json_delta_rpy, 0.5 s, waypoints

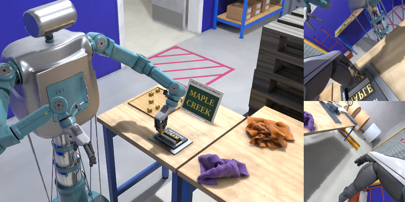R 449 -165 279, 0 0 -100, 100 0 0, 96, tips 15 -12 123, 21 106 124, 4 106 125. L 361 369 74, -1 1 -100, -2 100 1, 9, tips 15 -29 124, 15 -63 125, 7 -45 63. Base. Camera 1453 -781 1274, -60 59 -54, 71 71 -1

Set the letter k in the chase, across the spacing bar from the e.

{"right": {"position": {"x": -0.5, "y": 0.2, "z": 0.2}}, "left": {"position": {"x": 1.6, "y": -2.9, "z": -7.5}, "rotation": {"roll": -2.1, "pitch": -0.5, "yaw": -1.4}, "grip": 0.00, "thumb": {"thumb_x": 0.5, "thumb_y": -9.9, "thumb_z": -3.3}, "index": {"index_x": 1.4, "index_y": 9.8, "index_z": -2.9}, "middle": {"middle_x": 0.0, "middle_y": 0.0, "middle_z": -0.1}}}
